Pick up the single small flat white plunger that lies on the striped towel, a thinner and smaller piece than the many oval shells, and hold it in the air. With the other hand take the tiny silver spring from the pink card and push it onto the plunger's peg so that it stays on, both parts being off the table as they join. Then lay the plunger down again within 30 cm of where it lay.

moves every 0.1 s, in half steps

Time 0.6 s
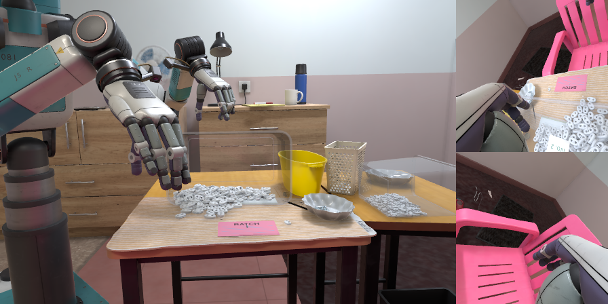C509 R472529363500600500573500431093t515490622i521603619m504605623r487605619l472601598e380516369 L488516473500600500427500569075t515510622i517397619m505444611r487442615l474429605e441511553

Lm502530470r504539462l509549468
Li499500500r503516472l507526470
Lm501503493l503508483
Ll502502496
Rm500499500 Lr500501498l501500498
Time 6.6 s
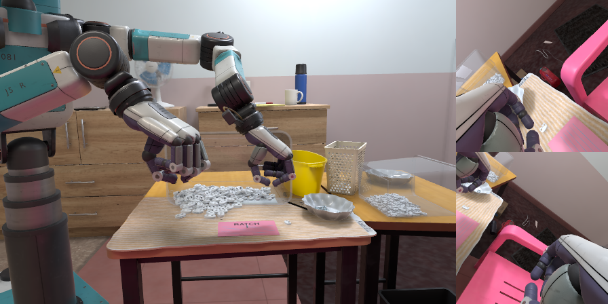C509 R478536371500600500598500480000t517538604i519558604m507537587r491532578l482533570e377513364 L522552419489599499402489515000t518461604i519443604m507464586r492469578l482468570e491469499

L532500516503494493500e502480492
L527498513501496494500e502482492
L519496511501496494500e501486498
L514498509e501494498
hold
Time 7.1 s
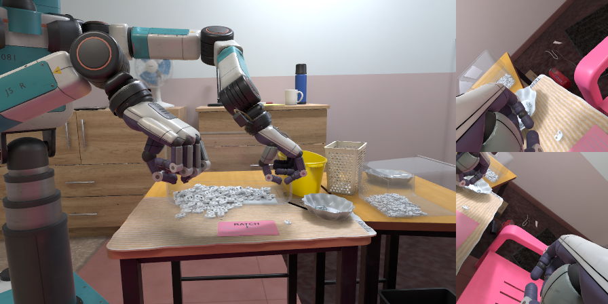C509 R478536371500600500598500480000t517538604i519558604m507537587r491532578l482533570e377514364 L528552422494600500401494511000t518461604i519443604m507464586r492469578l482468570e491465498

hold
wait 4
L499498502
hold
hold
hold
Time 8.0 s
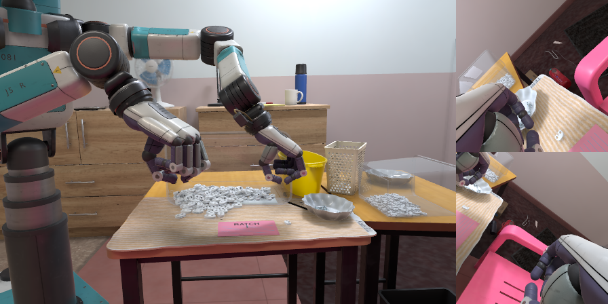C509 R478536371500600500598500480000t517538604i519558604m507537587r491532578l482533570e377514364 L528552422494600500401494511000t518461604i519443604m507464586r492469578l482468570e491465498

L498512499
L497528501
L496550503
L496564505
L494566504500498500500e498530477
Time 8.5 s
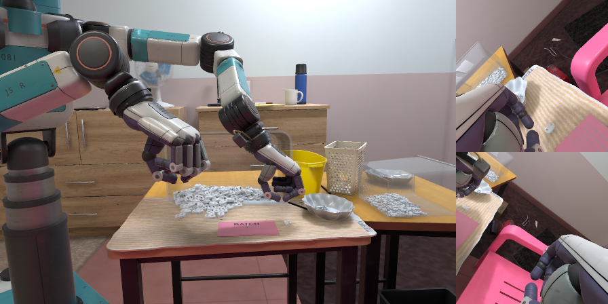C509 R478536371500600500598500480000t517538604i519558604m507537587r491532578l482533570e377514364 L527564423494600501401494511000t518461604i519443604m507464586r492469578l482468570e491470496

L495556502
L497538501
L499522502
L499508502
hold
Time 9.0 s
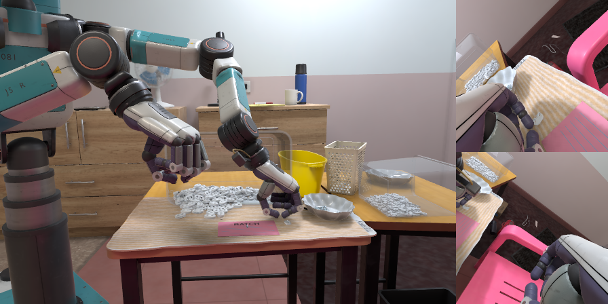C509 R478536371500600500598500480000t517538604i519558604m507537587r491532578l482533570e377513364 L527572423494600501401494511000t518461604i519443604m507464586r492469578l482468570e490475492

hold
hold
L504500502
L507502503
L508502506501500503500
L510502507
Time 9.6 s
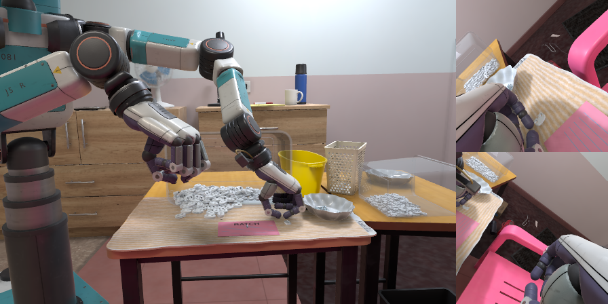C509 R478536371500600500598500480000t517538604i519558604m507537587r491532578l482533570e377513364 L528572424493600501401493511000t518461604i519443604m507464586r492469578l482468570e490475492

L510502507
L506502505
L503504504
L500506500
L498504495
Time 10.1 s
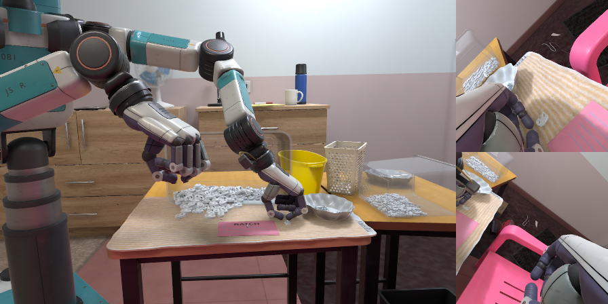C509 R478536371500600500598500480000t517538604i519558604m507537587r491532578l482533570e377513364 L529574425493600501401492510000t518461604i519443604m507464586r492469578l482468570e490476493

L498500490
L497498488
L494498486
L494498484
L495500487
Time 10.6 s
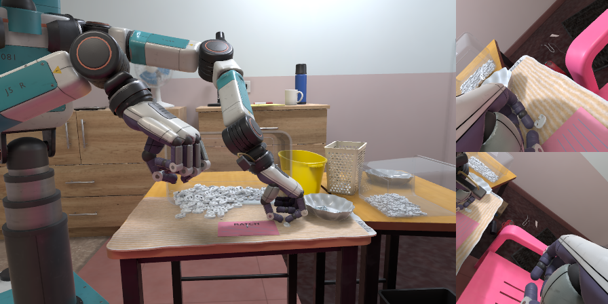C509 R478536371500600500598500480000t517538604i519558604m507537587r491532578l482533570e377513364 L528574421493600501401493510000t518461604i519443604m507464586r492469578l482468570e490477490

L497500492
hold
hold
hold
hold
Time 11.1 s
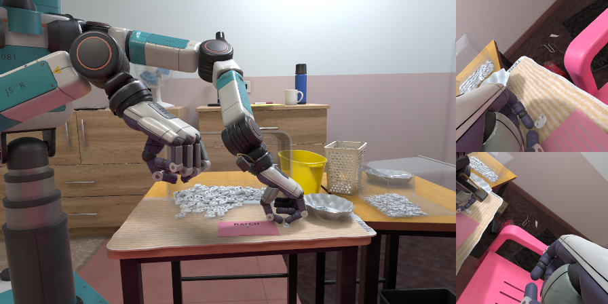C509 R478536371500600500598500480000t517538604i519558604m507537587r491532578l482533570e377513364 L528574420493600501401493511000t518461604i519443604m507464586r492469578l482468570e490477489

hold
hold
L504498500500500496500
L508498497499500493500
L508498493498500495500e501496489
L507498490
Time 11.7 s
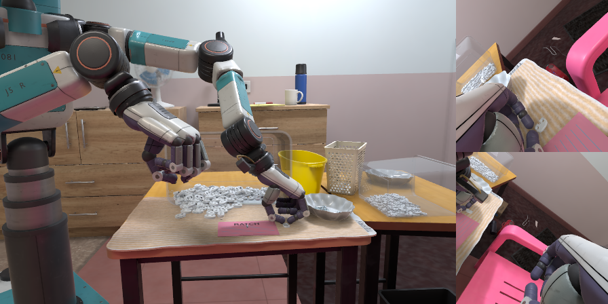C509 R478536371500600500598500480000t517538604i519558604m507537587r491532578l482533570e377514364 L530574420496600500401496511000t518461604i519443604m507464586r492469578l482468570e490477488

L506498487
L503498484
L501498480
L498500481
L497500483
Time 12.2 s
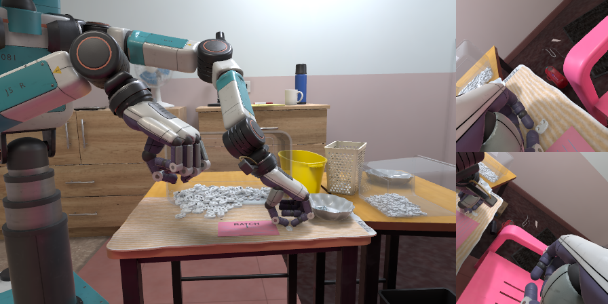C509 R478536371500600500598500480000t517538604i519558604m507537587r491532578l482533570e377514364 L530574415496600500401496511000t518461604i519443604m507464586r492469578l482468570e490477483

L500498487
L501498494
hold
hold
hold
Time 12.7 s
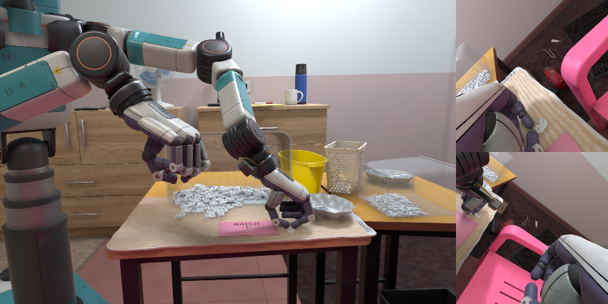C509 R478536371500600500598500480000t517538604i519558604m507537587r491532578l482533570e377514364 L530574413496600500401496511000t518461604i519443604m507464586r492469578l482468570e489478482

L500492500500504500500t500501500i500499500
L500486500500510500500t500505501i499495501
L498482499500518500500t500508500i499492501
L499482497500526500500
L500486496500534500500
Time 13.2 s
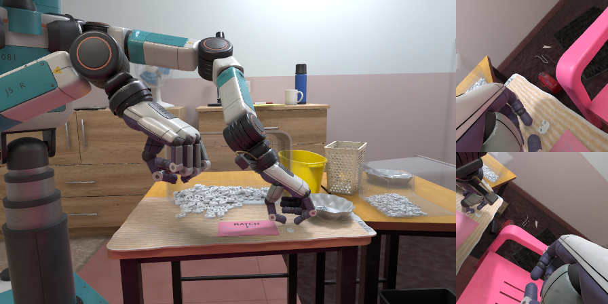C509 R478536371500600500598500480000t517538604i519558604m507537587r491532578l482533570e377514364 L530570413496600501403496524003t517468604i518436605m507464586r492469578l482468570e490475485

L499494497500536500500e503486517
L499498497500536500500
L499496493500538500500
L498498495500538500500
L500498496500536500500
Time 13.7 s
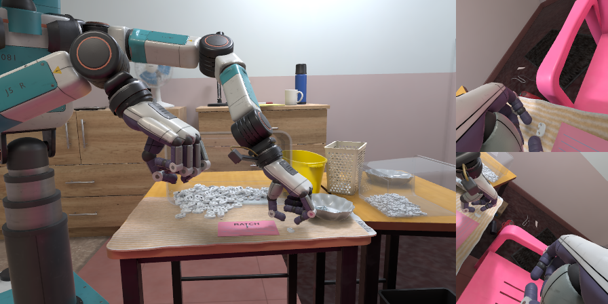C509 R478536371500600500598500480000t517538604i519558604m507537587r491532578l482533570e377514364 L530570411497600503418496557005t518469604i518435605m507464586r492469578l482468570e491473488

L500498496500536500500e500500509
L498496495498538499500e500504509
L498498495500538500500e499504506
L500498496500536500500e499506502
L498500495500536500500e499508502
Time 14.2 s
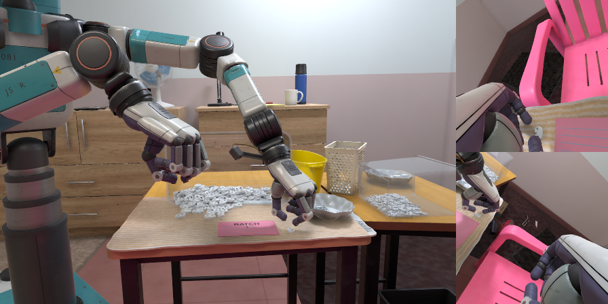C509 R478536371500600500598500480000t517538604i519558604m507537587r491532578l482533570e377513364 L530570410498600503442496582005t518469604i518435605m507464586r492469578l482468570e491474490

L499498497500538500500
L499500497500538500500
L499502497500536500500
L497504501500528500500
L499502502500518500500
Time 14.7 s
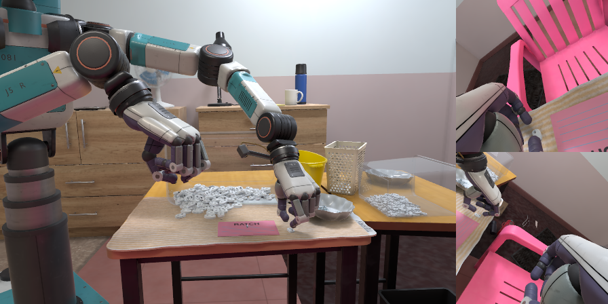C509 R478536371500600500598500480000t517538604i519558604m507537587r491532578l482533570e377514364 L530570409499600504471496596005t518469604i518435605m507464586r492469578l482468570e489480491

L500500500500508500500
hold
hold
hold
Le502494496
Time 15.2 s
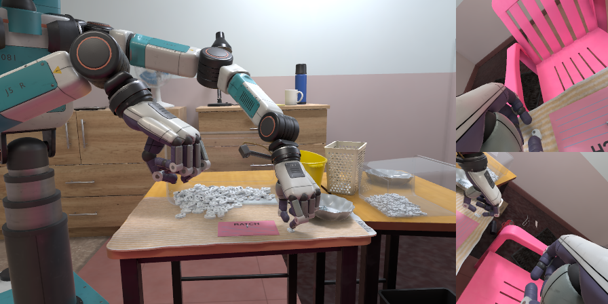C509 R478536371500600500598500480000t517538604i519558604m507537587r491532578l482533570e377514364 L530570409499600504475496597005t518469604i518435605m507464586r492469578l482468570e489481491

Le503482488
Le503474484
Le504474482
Le504476482
Le504480482
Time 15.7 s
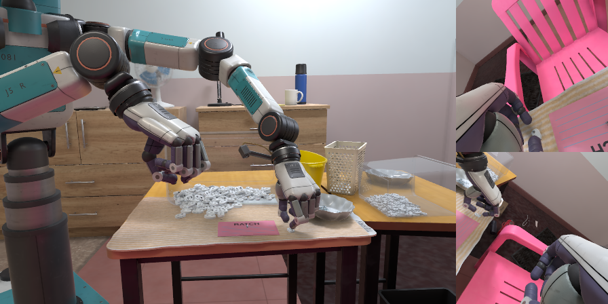C509 R478537371500600500598500480000t517538604i519558604m507537587r491532578l482533570e377514364 L530570409499600504475496597005t518469604i518435605m507464586r492469578l482468570e490475487

Le502480483
Le501484485
hold
hold
hold
L498504499
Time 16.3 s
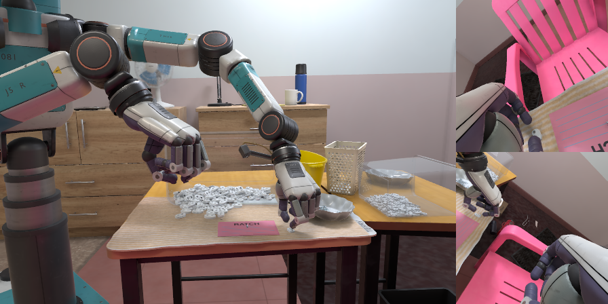C509 R478536371500600500598500480000t517538604i519558604m507537587r491532578l482533570e377513364 L530570409499600504475496597005t518469604i518435605m507464586r492469578l482468570e490472484

L498510499
L498514499
L498512499
L498508499e497514505
L499504502e498512508
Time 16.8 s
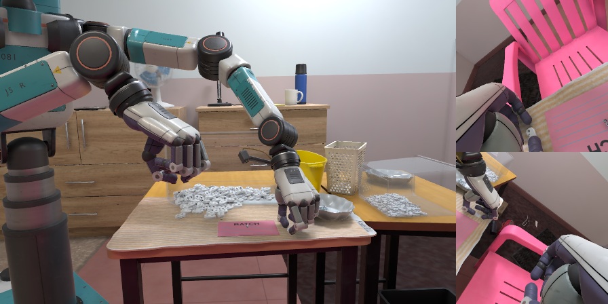C509 R478536371500600500598500480000t517538604i519558604m507537587r491532578l482533570e377513364 L530573409499600504475496597005t518469604i518435605m507464586r492469578l482468570e490476484

hold
hold
L500500500
hold
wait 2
Li499500501
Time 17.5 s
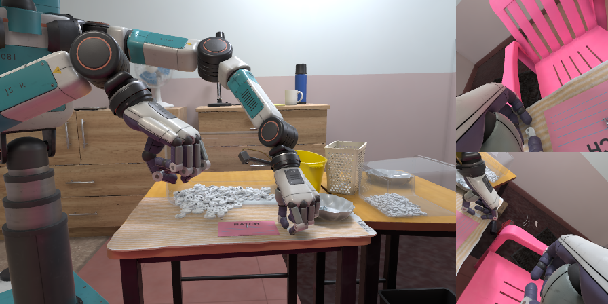C509 R478536371500600500598500480000t517538604i519558604m507537587r491532578l482533570e377513364 L530574409499600504475496597005t518469604i518435604m507464586r492469578l482468570e490476485

hold
hold
hold
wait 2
L502500501t500498500i500502500
Li500501500
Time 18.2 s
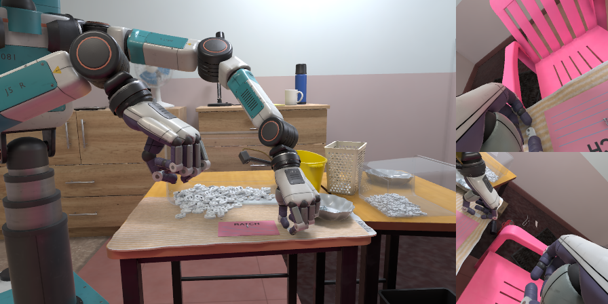C509 R478536371500600500598500480000t517538604i519558604m507537587r491532578l482533570e377513364 L530574409499600504475496597004t518469604i518436605m507464586r492469578l482468570e490476485

Lt500497499i500503499m500501498r500501498l501500499
Lt500499500i500501500m499500500r499500500l500500501
Lm500500501
Lt500498499i500503499m500500499r500500499l501500499
L499498502m500502496r501501496l502501496
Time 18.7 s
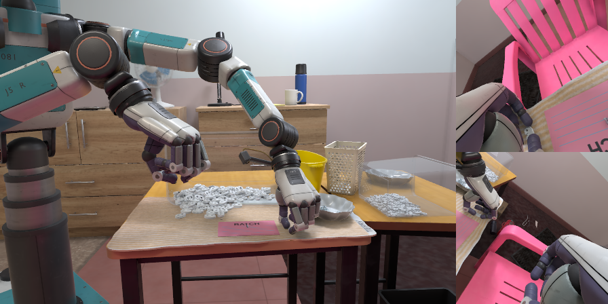C509 R478536371500600500598500480000t517538604i519558604m507537587r491532578l482533570e377513364 L530574409499600504475496597000t518466603i518439604m506464585r491469578l482468570e490476485

L499496502t500497499i501504499
L500492500t500501501i500501500m500499502r500500501l500499502
L500490500t500500501i500499500m500499503l500499502
L500488500l500499502
Lm500499502l500499502
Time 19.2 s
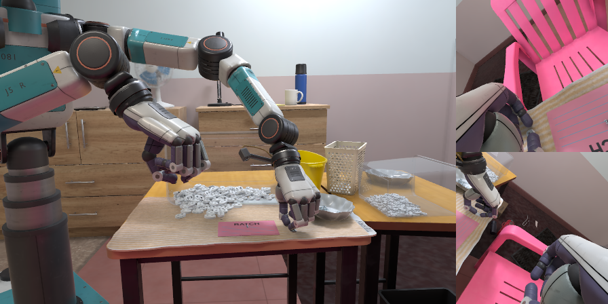C509 R478536371500600500598500480000t517538604i519558604m507537587r491532578l482533570e377513364 L530572409499600504475496597000t518465604i519440604m506464586r492469578l482468569e490475485

hold
Ll500500501
hold
Lt500502500i500498501
L505500503500508500500t500505501i499496501
L509500504500514500500i499496501
L507502503500510500500t500503500
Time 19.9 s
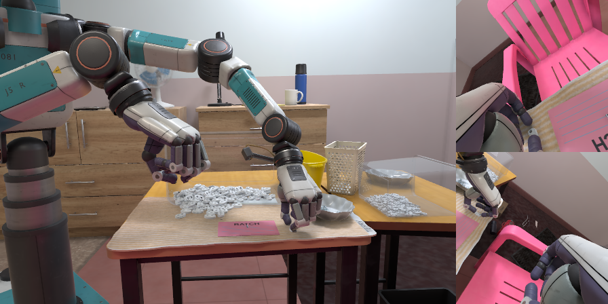C509 R478536371500600500598500480000t517538604i519558604m507537587r491532578l482533570e377513364 L531572410499600504480496598004t518469604i518436605m506464587r491469578l482468570e490477486

L502502501
L500504500
L500506500
L498506499
L500504500
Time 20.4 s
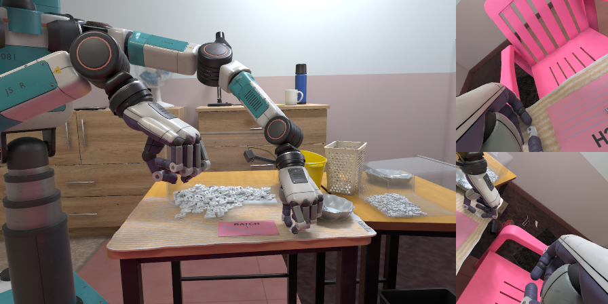C509 R478536371500600500598500480000t517538604i519558604m507537587r491532578l482533570e377513364 L531573409499600504481496598005t518469604i518435605m506464587r491469578l482468570e489479486

hold
hold
Lt500498500i500501500
Lt500496500
Lt500497499i500503499m500501498r500500498l501500499
Lt499500500i500501500m499500500r500500499l501500500
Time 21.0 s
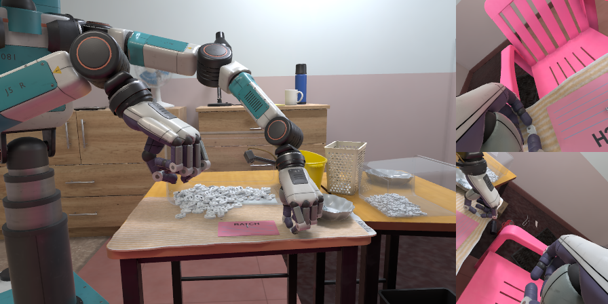C509 R478536371500600500598500480000t517538604i519558604m507537587r491532578l482533570e377513364 L531574410499600504481496598001t518467604i518437604m506464586r492469578l482468570e489480485

Lt500499500
Lt500499499i500502499m500500499r500500499
Lt501497499i501503499m501502496r500501496l501501497
Lt500499500i500502500m500500501r499500500l500500501
Lt500499500i500502500m500500501r499500500l500500501
Lt500501501i500500501m500499503r500499502l500499503
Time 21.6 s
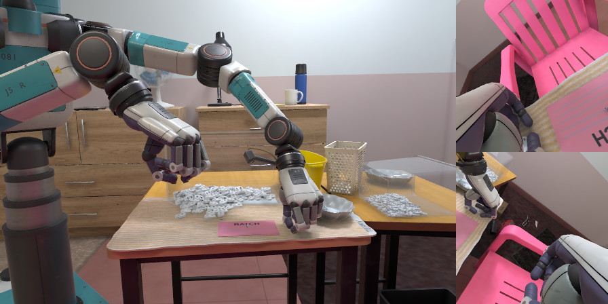C509 R478536371500600500598500480000t517538604i519558604m507537587r491532578l482533570e377513364 L532574410499600504481496598000t518465603i519440604m506465586r491469577l482468570e489480485

Lt500500501m500499501
hold
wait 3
L498492499t500502500i499497500
L500486500500502500500t500505500i499495500
L505480504498510499500
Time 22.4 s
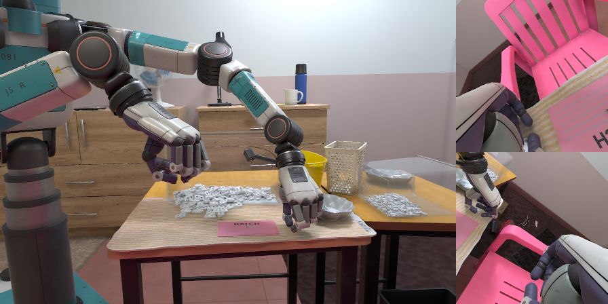C509 R478536371500600500598500480000t517538604i519558604m507537587r491532578l482533570e377513364 L531572409499600504482496598001t518467604i518437605m506464587r491468578l482468571e489479486

L507478508497518501500
L510482511497526501500
L513484511496530500500
L511488510496526500500
L506492505497518501500
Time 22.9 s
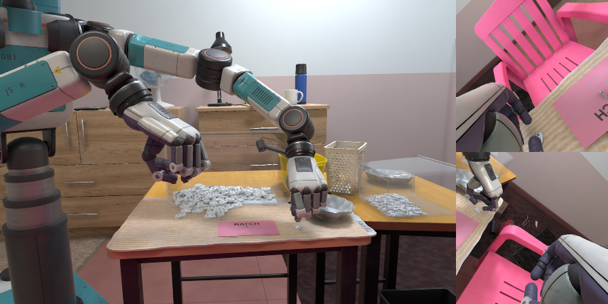C509 R478536371500600500598500480000t517538604i519558604m507537587r491532578l482533570e377513364 L534568412500600501505499600005t518470604i518435605m506464587r491468578l482468571e488483487

L502496501500510500500
L500498500
hold
hold
R500498500
R500496500e501502494 L500496500e505498509
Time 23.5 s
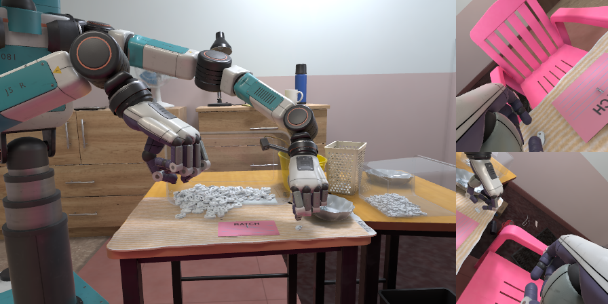C509 R478536371500600500598500480000t517538604i519558604m507537587r491532578l482533570e377513364 L535567412500600501509499600005t518470604i518435605m506464587r491468578l482468571e488484486

Re504510491 Le509500513
Re507518490 Le512504517
Re510522489 L500496500e513504519
Re510524489 Le515506520
Re511524490 Le511508519
